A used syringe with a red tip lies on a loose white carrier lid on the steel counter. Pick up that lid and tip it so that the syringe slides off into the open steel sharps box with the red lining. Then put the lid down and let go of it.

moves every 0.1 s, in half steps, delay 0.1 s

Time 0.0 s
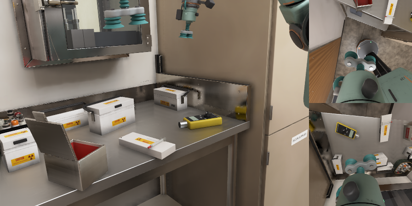C515 R528504491484599504443494418040e557427423 L486496355501599516577489563040e535431292

hold
R496504495500504500500
R490510490498508501500
R480522478498518504500
R466534466495530506500
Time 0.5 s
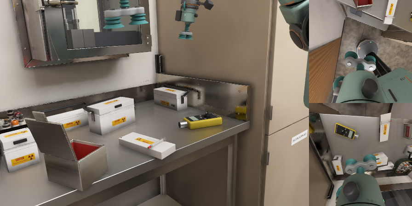C515 R526507489483598504437492422040e556428422 L486496356501599516577490563040e535431292

R453548453492542509500
R444560445491552512500
R439566438490558513500e493508475
R438568439488560514500e508494494
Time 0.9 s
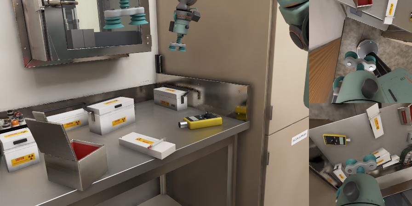C515 R515519478478597505415483449040e553431416 L486496355501599516577489563040e535430292

R439568441485562517500e509492508
R440568443482566516500e499500516
R440570445481568518500e489506519
R439568448481568518500e483510524
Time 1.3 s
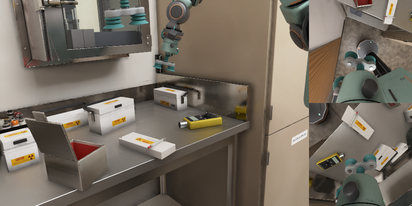C515 R503533467470595506405470495040e553431419 L486496356501599516577490563040e535431292

R443568453478568517500e472520519
R447566458476568518500e465530514
R455560464477562516500e468526525
R464550473478554514500e474522525
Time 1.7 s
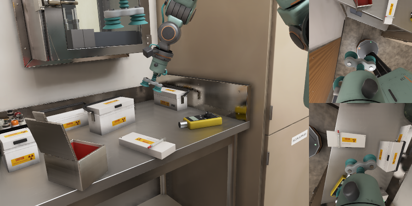C515 R492547458463592508418463543040e546436423 L486497355501599516577489563040e535431292

R474536482484540512500e479520516
R484524489489528509500e485516504
R492512493494514505500
hold
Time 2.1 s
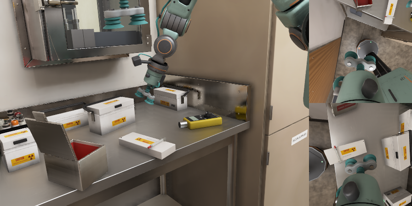C515 R488553455459591509432463563040e543439425 L486496356501599516577489563040e535431292

hold
hold
R498502501
R496514501500500497500
R493528501499502493500
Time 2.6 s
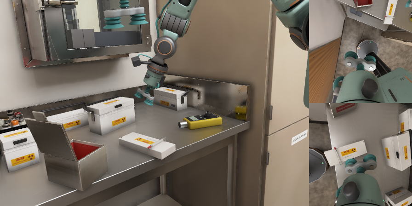C515 R488554455459591509432463563040e542440425 L486496356501599516577490563040e535431292

R487552500496502482500
R481570502494500472500
R478584504491500466500
R476590506492502463460
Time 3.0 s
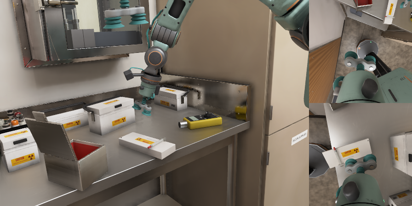C515 R484567455476597505427478565040e533451429 L486496355501599516577489563040e535431292

R480590503493502465500
R483582501493502468500
R488566501496500478500
R494552502497500487500
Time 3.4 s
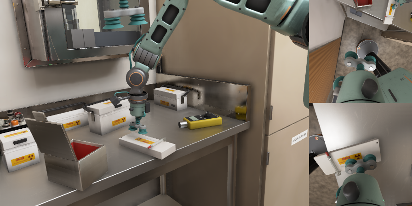C515 R480584456498600501425498566000e524468435 L486497356501599516577489563040e535431292

R500536500
R502526499
hold
hold
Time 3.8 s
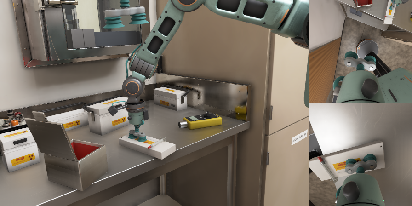C515 R480588456501600500425500566000e523473436 L487496355500599516577490563040e535430292

hold
R500498500
R499482498498502501500
R493454501498506501500
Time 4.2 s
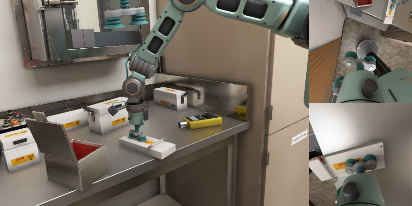C515 R480588456500600500425500566000e523472436 L486497356501599516577489563040e535431292

R484426502500510500500
R471416505500522500500
R459418506499532498500
R451432508497536500500
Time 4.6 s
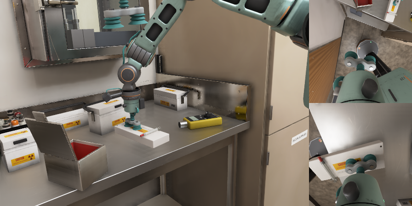C515 R474574457500600501436499577000e526464437 L486496355501599516577489563040e535431292

R448450508497536500500
R451462502497536500500
R454466500499536498500
R459468496498536501500
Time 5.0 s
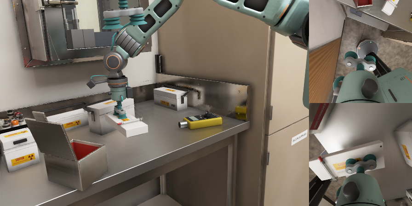C515 R464566458500600500458500591000e527465440 L486497356501599516577489563040e535431292

R459472494498536501500
R458476492497538500500
R459480489497538500500
R459482486497536500500
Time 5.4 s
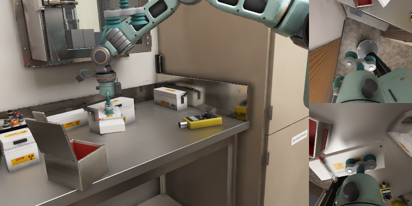C515 R455562456500600501485499599000e525470442 L486496356501599516577489563040e535431292

R461484482498534501500
R467488480498530501500
R474492482498526501500
R480492488497518500500
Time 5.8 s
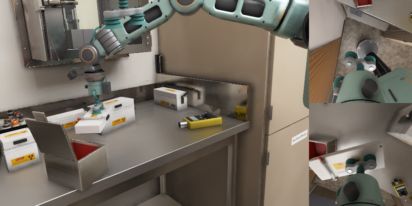C515 R447561452500600501507499600000e522477441 L486497355501599516577489563040e535431292

R488494491497512500500
hold
hold
R502492499
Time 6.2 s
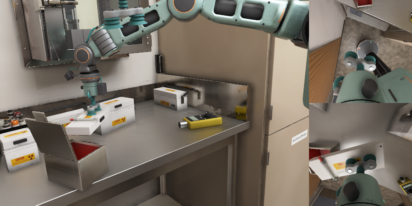C515 R445561451501600501513499599000e521479440 L486497356501599516577489563040e535431292

R502492499497500502500
hold
hold
R501492502497500500500
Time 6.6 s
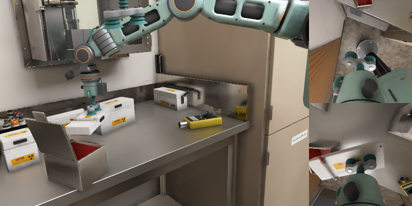C515 R445561451500600501513500599000e522479440 L486497356501599516577489563040e535431292

hold
R502490499
R502488496503500500500
R504482492512500499500
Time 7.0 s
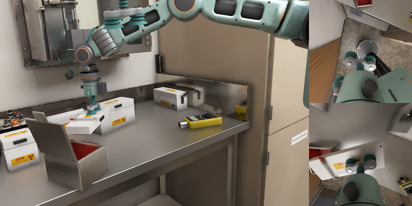C515 R445560451500600501513499599000e522479440 L486497356501599516577489563040e535431292

R503474488519500498500
R503466485523500497500
R502466483525500496500
R503468485523500497500
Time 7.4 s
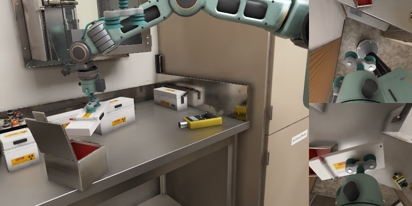C515 R446556449502598518513481597000e521477430 L486497355501599516577489563040e535431292

R503470488523500497500
R503470490522500498500
R500472490520500497500
R500474490516500498500
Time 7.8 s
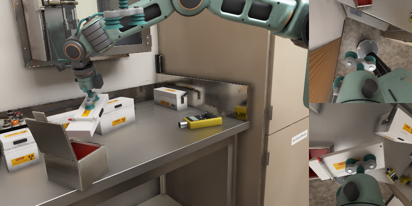C515 R446551447504594535512465593000e521477420 L486497355501599516577489563040e535431292

R500480490512500499500
R501484494507500499500
hold
hold
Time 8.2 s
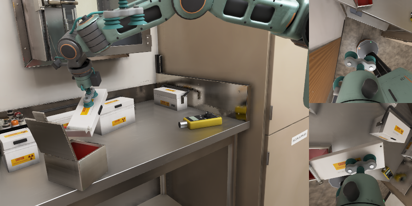C515 R445549445505591542511458590000e521478416 L486497355501599516577489563040e535431292

hold
hold
hold
hold
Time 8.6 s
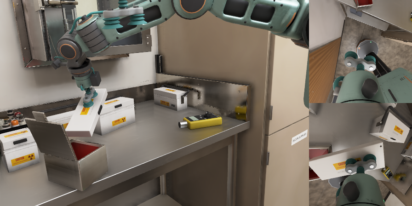C515 R445549445505591542511458590000e521478416 L486497355501599516577489563040e535430292

R505494506
hold
hold
R503496500
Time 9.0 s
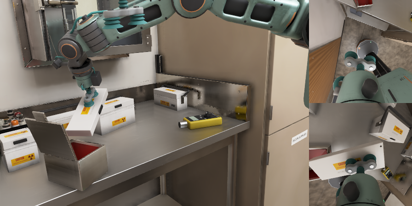C515 R446549446505591541511458590000e522478416 L486496355501599516577489563040e535430293

hold
hold
R506492505496500501500
R514492512491500502500
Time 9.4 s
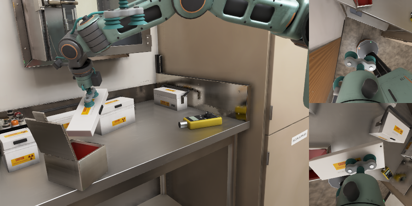C515 R446549447505591541511459590000e522477416 L486497356501599516577489563040e535431292

R528500529481500502500
R544518547472500504500
R556534563466500506500
R564546569465500504500
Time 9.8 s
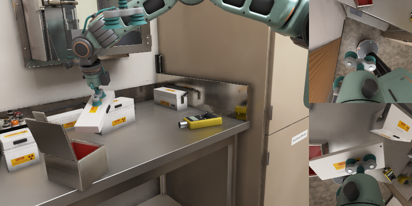C515 R454553455503597526512474596000e525467428 L486497355501599516577489563040e535431292

R563560565467500503500
R559570556470500503500
R546582540474500502500
R535588529480500503500
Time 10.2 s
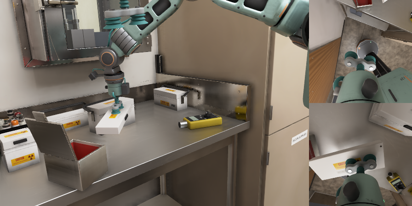C515 R465569467501600505513495599000e527467446 L486496356501599515577490563040e535431292

R521584517487500503500
R510572510493500501500
R504550505
R503532500
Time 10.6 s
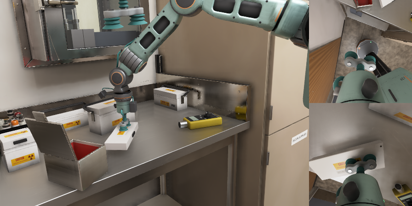C515 R468585469500600500513500599000e525478452 L486497356501599515577489563040e535431292

R502516499
R503510498
R502502499
hold
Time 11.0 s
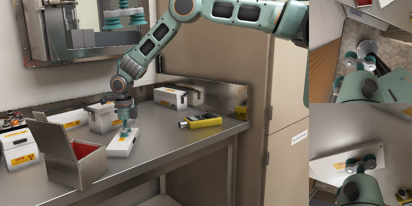C515 R468588469500600500513500599000e524480453 L486496355501599516577489563040e535431292

hold
hold
R502500499501500502530
R502494499
R502482499
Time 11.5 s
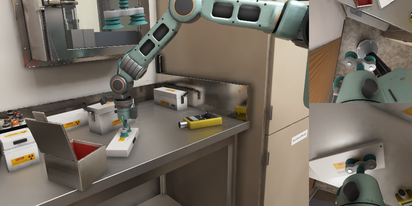C515 R468588469500600500513500599000e524480452 L486497356501599516577489563040e535431292

R504466499501500504500
R510450497504500515500
R516438495508500524500
R525430490510500533500
